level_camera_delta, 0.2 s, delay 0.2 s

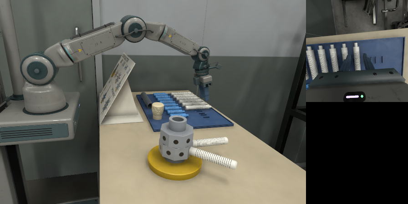R 280 312 1010, 22 97 5, 23 0 -97, 37. Base. Camera 391, 1 33 94, 100 -4 0

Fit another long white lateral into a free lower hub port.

R500513500500500500500 B500500500
